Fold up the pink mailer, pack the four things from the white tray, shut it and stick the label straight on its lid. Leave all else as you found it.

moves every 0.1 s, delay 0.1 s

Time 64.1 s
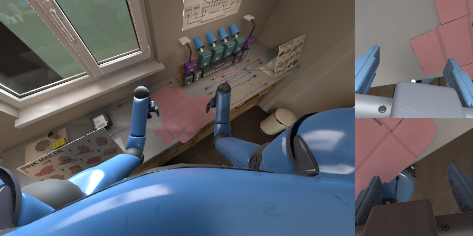C562 R570693369500600500599500516094e558645291 L456679350500600500599500516094e449646274

hold
B500498502
B501492506
B502483511
B503474516
B505466522
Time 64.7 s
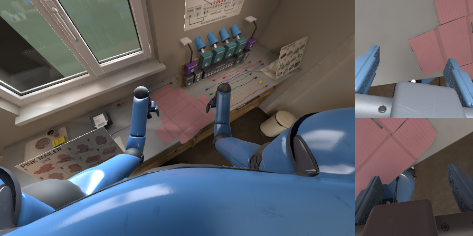C562 R571693369500600500599500516094e560645291 L457679350500600500599499516094e451646274

B506460527
B507453531
B507448534
B508444537
B509441539
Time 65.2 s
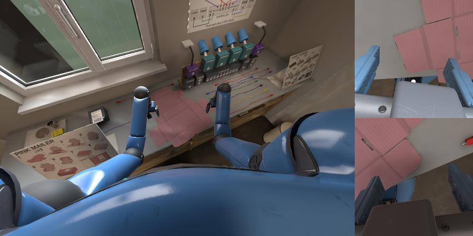C562 R571693369500600500599500516094e557645289 L456679350500600500599500516094e447646274

B510439541
L501500501 B510438542
B510438542
B509439541
B509442539
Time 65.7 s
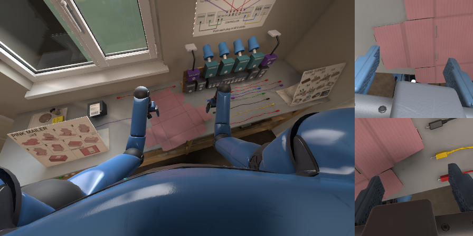C562 R570693369500600500599500516094e558645291 L456679350500600500599500516094e449646274

B508445536
B507450533
B506456530
B506462526
B504469520
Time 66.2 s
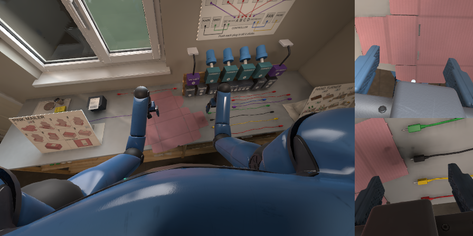C562 R570693369500600500599500516094e556645289 L456679350500600500599500516094e447646274

B503477515
B502486510
B501494504
hold
R498498499
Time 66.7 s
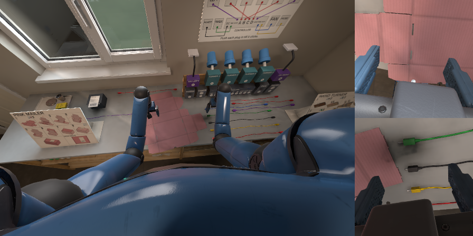C562 R570693369500600500599500516094e557645290 L456679349500600500599500516094e448645274

hold
hold
hold
R484509508502498501475 L484515502502498501473
R466517516503497501460 L465531504503497501460
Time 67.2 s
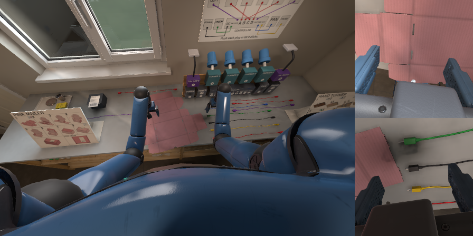C562 R567695370499600501599501517094e557645291 L453681350499600501599500517094e447646273

R458520519504497500460 L457538504504496500460
R458520520504496500460 L457537505504496501460
R460521519504496501500 L460538504504496501460
R462522519504497502460 L463539504505496501460
R465527518505496502460 L468543504505496502460
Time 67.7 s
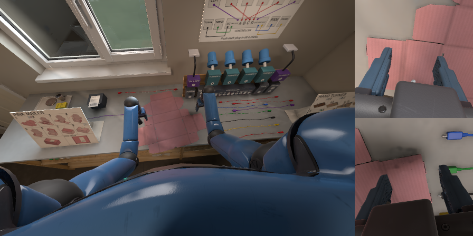C562 R548705380498600507597500523062e552643295 L434700352499600507597500523054e444648269

R470528516505496501460 L474542503504497502460
R481519508503498501460 L485527501502498501468
hold
L499500500
hold
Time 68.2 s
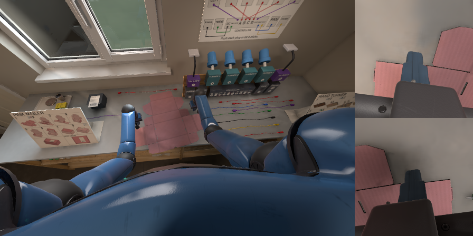C562 R537715385496599512596500527000e548640300 L424714354497599511596500527000e440648268

hold
hold
R500512500 L500512499
R500522499 L499522499
R500520499 L499521499
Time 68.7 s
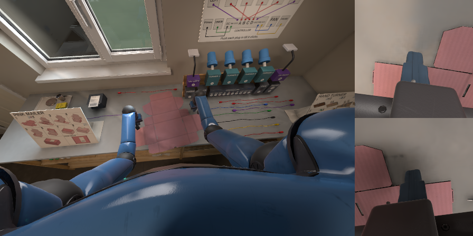C562 R537718385496599512596500527000e547640301 L424718353497599511596500527000e440648269

R500514500 L500514500
R500509500 L501509500
R500506499 L500505500
L500505500
hold
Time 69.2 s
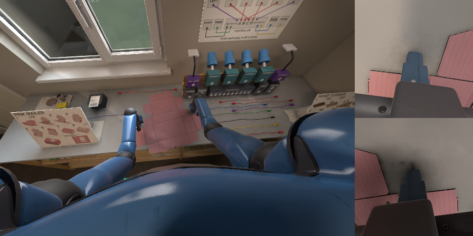C562 R537723386496599513596500527000e547639305 L424723355496599512596500527000e440647271

hold
R502503494 L502503494500501500500
R503501488 L503500490
R505500479499503499500 L503500491499503500500
R507500473499505499500 L501500496500505500500
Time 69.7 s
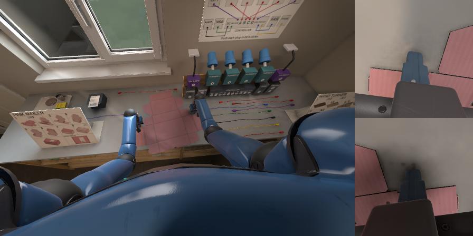C562 R538723382496599512597500526000e548641299 L425723351497599512597500526000e441648267

R506500474499506500500 L500500498500506500500
R505500478499506500500 L500500499500506500500
R503501483499504500500 L500500502500504500500
R502500488500503500500 L500499502500503500500
R501493495 L500492502
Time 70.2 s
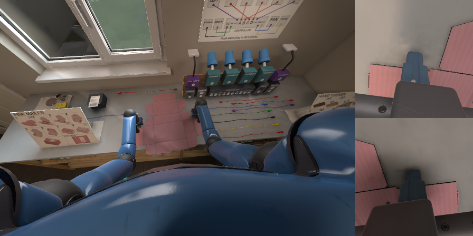C562 R540723371498599512599500517000e549647287 L425723352498599512599500516000e440648267

R500486499 L501485500500500499510
R500484494499500502500 L509485491502497494509
R501488485499499504500 L518488480504493488513
R502491481500499505500 L523492476506492485500
R502492480500499506500 L525494477506492485519
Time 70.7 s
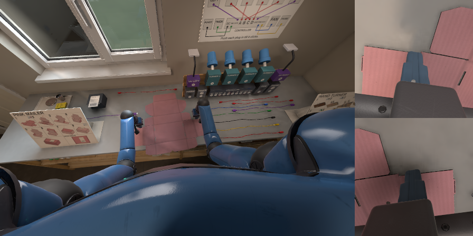C562 R541717366494599512599504516000e550649281 L430717346509598517597488522003e441650260

R501493480500499507500 L525496478505492485500
R501495481500499507500 L526497479505492485506
R502497481500499507500 L526497480506492486500
R501497480500498507500 L525496480506491486506
R501497479500499507500 L524496479505492485500
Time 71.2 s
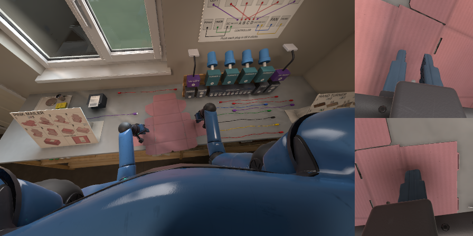C562 R542714355481597512597517518000e552652269 L444714334531590530585460533029e444654241

R501496479499499507500 L524495478505492485506
R501497480499499507500 L524495478506492485500
R501497481500499507500 L524495479506492485506
R501498480500498507500 L524495479506492485500
R502497480500499507500 L524495479506492486506
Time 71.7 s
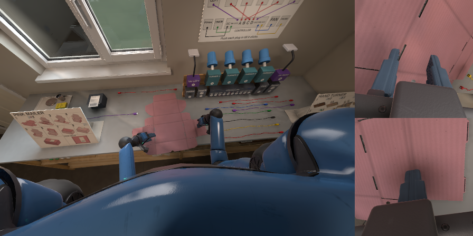C562 R542712344468594511593530521000e553654259 L457712323549575545564434540042e450653223

R502497480500499507500 L523495478506492486500
R501497480500499507500 L523496478506492485506
R501497481500499507500 L523496478506492485500
R501498481499498507500 L523496478505492485506
R501498480499498507500 L523497477505492485500
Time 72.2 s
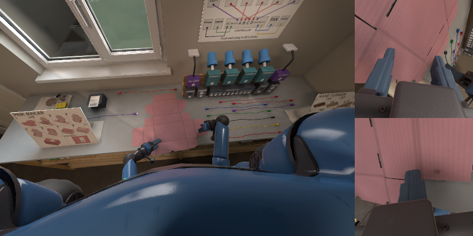C562 R543710333455589510588542523000e552654250 L470709311558554560537416540059e454648205

R501497481500499507500 L523498477506492486507
R501498482500499506500 L521500478506493487500
R501498484500499506500 L518502480505494488500
R501498486499499505500 L515505484504495489503
R501498490499499503500 L510509489503496492500
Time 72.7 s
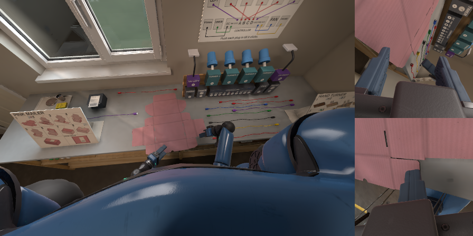C562 R543709324444583509582552524000e549653244 L481709299560533573510407534070e448643193

R500499493500499503500 L507511494502496494500
R500499493500500503500 L506511496502497494500
R500499492500500503500 L507511496502497494500
R501499493 L505510496502497495500
R500499496500500501500 L502507497501498498500
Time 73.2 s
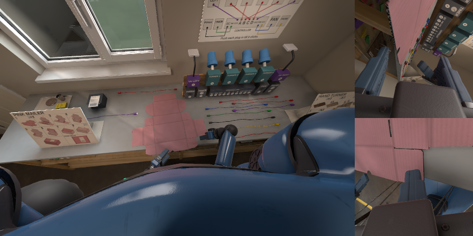C562 R544708319440579509578557525000e547653241 L485715295559523577497405531070e434644197

R500500499
hold
hold
L500502510
L499504520500499500500
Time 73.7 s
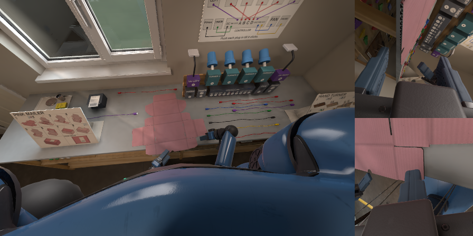C562 R544708319439579508578557525000e547653241 L485717295558522578496405530070e430645199

L499504523
L498503520499500500470
L498501511496500499500
L499497504493500499500
hold
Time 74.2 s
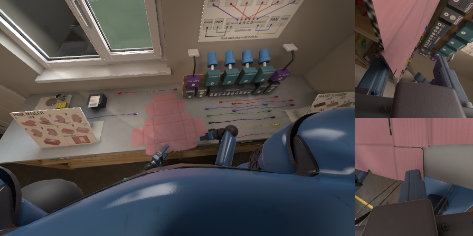C562 R544708318439579508578557525000e547653241 L485718304558525578494406534056e438648204

hold
hold
L500499500500500500460
hold
hold
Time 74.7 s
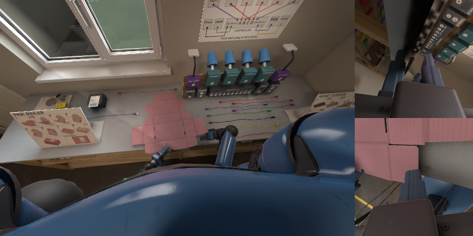C562 R544708319439579508578557525000e547653241 L485718305558527577494407536019e439647202

hold
L501500499498500500500
L501497499492500499500
L501493498486501498500
L501492499483500498500
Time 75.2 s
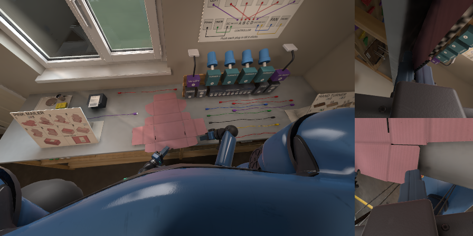C562 R544708319439579508578557525000e547653241 L485716305559530575492410542007e439647201

L500493502482500498500
L499494504482500497500
L499495505480500497500
R501500500 L499495506479500498500
L499496507480500498500
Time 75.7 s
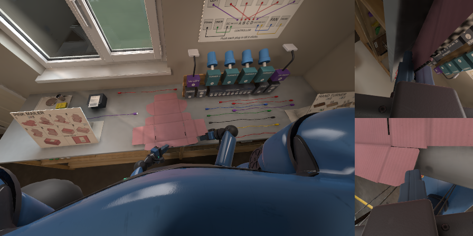C562 R544708319439579508578557525000e547653241 L485711307561549562488428569007e442646199

R500500500500499500500 L498496507480500497500
L498496508479500497500
L498496508480500498500
R501500501 L499496508480500498500
L499497508480500497500
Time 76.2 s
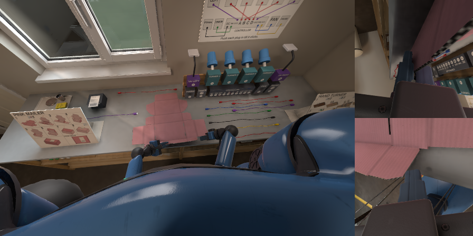C562 R544708319439579508578557526000e547653241 L484709311564565542484458589007e446649208

L499497509480500497500
L499497509480500497500
L499498510480500497500
L499499510481500496500
L499499510481500496500
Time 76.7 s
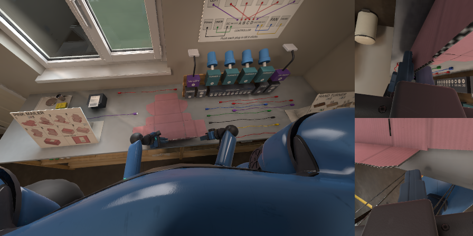C562 R544708319439579508578557526000e547653242 L483707316567572516482494598007e446653225

L499499509481500496500
L499500509481500496500
L499501510481500496500
R501500500 L499501510481500496500
L499502509482500497500
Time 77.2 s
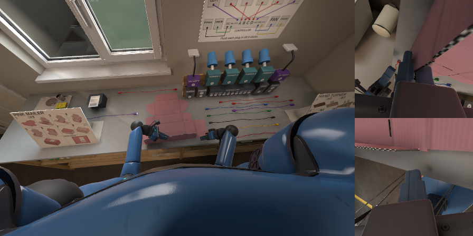C562 R544708319439579508578557526000e547653242 L482707321572569491483530594007e445653246

L498503509482499497500
R496500499 L499502505488499497500
R488502498 L500499498503500500500
R481504497 L501498491514500502500
R479504497 L502497488518500502500
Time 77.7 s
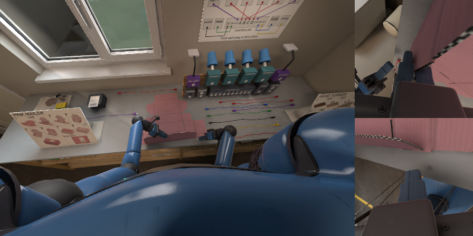C562 R541709318439579508578557526000e547653240 L482708322573566482483543589007e444651257

R482503497 L502498489518500502500
R486502498 L502500490517500502500
R491502499 L502500492514500502500
hold
hold
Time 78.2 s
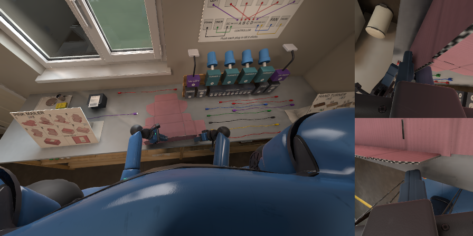C562 R533711317439579508578557526000e548652237 L482707318570571503482513597007e446654238

hold
L500501500500500500500
hold
hold
R499500513498502500500
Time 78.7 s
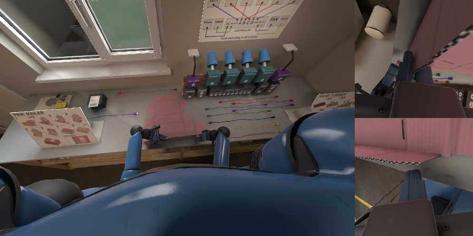C562 R533711317439579508578557526000e548652237 L482707318570571503482513598007e446654237

R497500526497503500500
R492500533497502499500
R485499534496501499500
R475499529496500500500
R466499521497500500500
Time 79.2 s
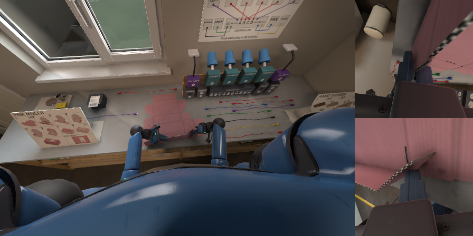C562 R528711332440580505579558520000e551654249 L482707318570571504481513597007e446654237

R464499510497500500500
R465500501497500500500
R469500492497500500500
R471500486497501500500
R477500480497500500500
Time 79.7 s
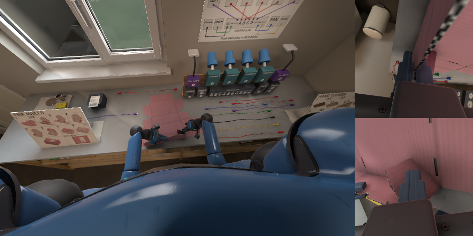C562 R511711334441581500580558516000e552654256 L482707318570572504481512597007e446654236

R484500478497500501500
R491500481
R496500487499500500500
R499500496
R502499505
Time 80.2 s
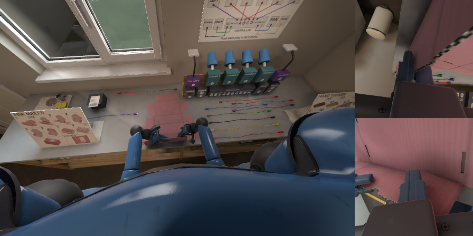C562 R504711326441581497580558514000e553654250 L482707317570572502483513598007e446654237

R510492517
R519483527
R526476524
R528475519500500501523 L500500500501499500500
R526485529502504506500 L501496496508500501500
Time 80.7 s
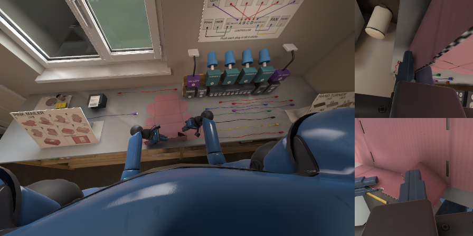C562 R513703335441581497580559514000e552654256 L482707318570571503482513598007e446654237

R523499544504507510540 L502491492515500502500
R521509549505508512540 L502489491518500503500
R520513550505509512540 L501489491518500503500
R519517550505509512539 L502490491518500503500
R517519548506509512500 L502491491519500503500
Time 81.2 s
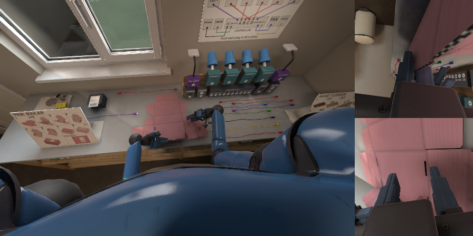C562 R525705359426567511568573509052e555652273 L483703314567571524483483597006e446653222

R512521541505508511500 L501492492519500503500
R507520531504506508500 L501492492518500503500
R503512517502504504500 L501492492518500504500
R501505505 L501493492518500503500
R500501500 L501496494511500502500
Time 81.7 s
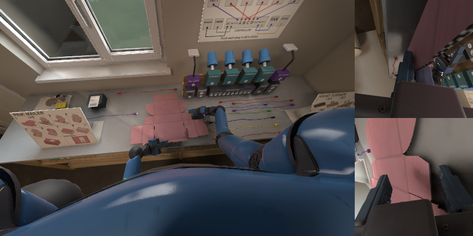C562 R530713375419553523556582507069e562644293 L484698309562561550486447583006e444647201

L500498498504500501500
hold
hold
hold
hold
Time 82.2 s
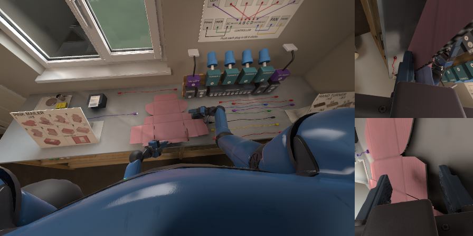C562 R530713376419554523557582507069e562644293 L484698308562559552486444581006e444646200

R489501498
R479502496
R477503495
R480502496500500499500 L499500500
R484496497500499493500
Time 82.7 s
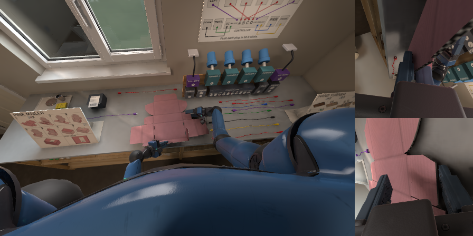C562 R523714375420555524558581508069e559645291 L484698309562559552486444581006e444646200

R488488499500498486500 L499500501499500499500
R491484500500497483500 L499502503492500498500
R491485499500497482500 L499505506485500497500
R489489498500498482500 L499507508481500497500
R487492499500498483500 L499508508481500497500
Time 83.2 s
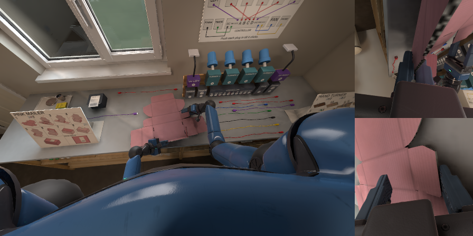C562 R518707374438576521578561510070e553649284 L484699310564564542484457589006e445648205

R487495499499498486500 L499506507485500498500
R488497499499499489500 L499505506489500498500
R490499499500499490500 L500504504490500498500
R491499499500499491500 L500504504490501498500
R490500499499499491500 L500505504490501498500
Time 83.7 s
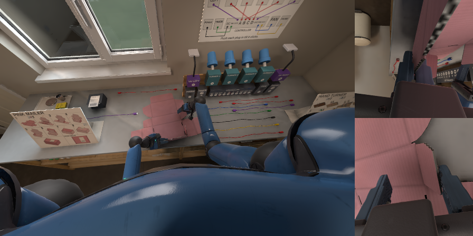C562 R511706373459589519591539512070e547649283 L483703314566571525482483597007e446652220

R490502499499499490500 L500505504490501498500
R490503499500499490500 L499505504490501498500
R490502499500500491500 L499504504491501498500
R491502499499500491500 L500504504491501498500
R491503498499499490500 L500505504490501498500
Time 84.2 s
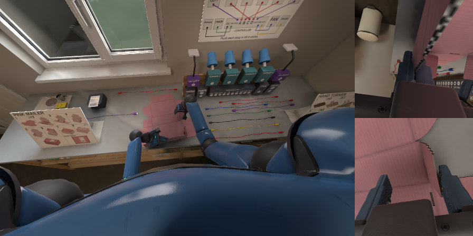C562 R506707372474595517596524512070e544648285 L483705316568572513482499598007e446653228

R490504498499499490500 L500506504490501498500
R489504499500500491500 L499505504491500499500
R483507498500500494500 L499503503494500500500
R477510496 L500502500497501500500
R477514496
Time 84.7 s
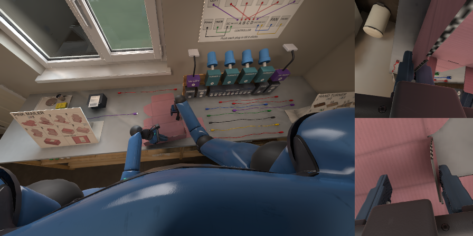C562 R498710372489598516599509513070e537645289 L482707318570571504481513597007e446654236

R481519497500500500500
R486520498
R491518499
R496513500
R499507500
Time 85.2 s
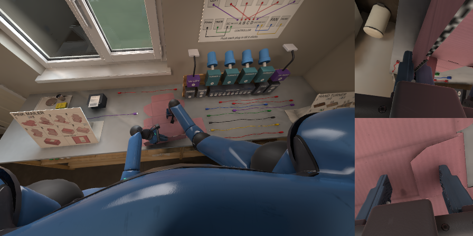C562 R490720370490598516599508513070e532643292 L482707318570571504481513597007e446654237

R500504500
hold
hold
R500501500
R502496500
R507486501
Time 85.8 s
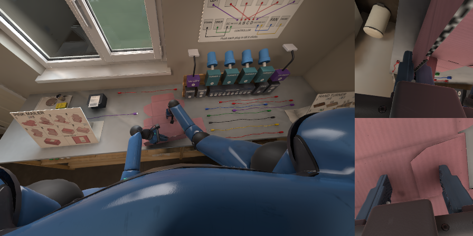C562 R490720371490598516599508513070e532642293 L482707318570571504481512597007e446654237

R513476502
R520472503
R524472503500501500500
R516472502499508500500 L501501500
R505474501497515501504
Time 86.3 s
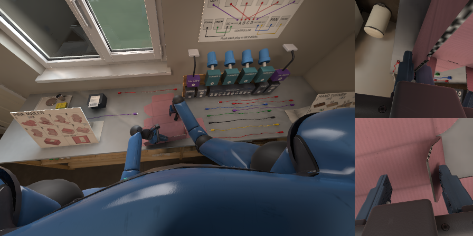C562 R498708371489598516599509513070e537645289 L482707318570571504482513597007e446654237

R502481500497518501500
R504489500497519500507
R507495500497518500500
R508497501497518500500
R508499501497518500500
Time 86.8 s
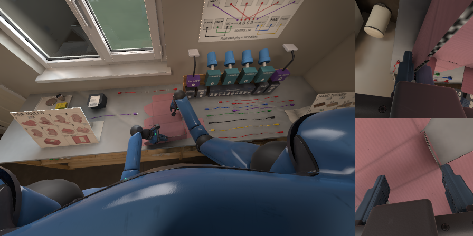C562 R501699371493599514598510480077e537645290 L482707318570571504482513597007e446654237

R507500501498518500504
R507501500498519500500
R507502500497519501500
R507502500497518501500
R507502500498518500505
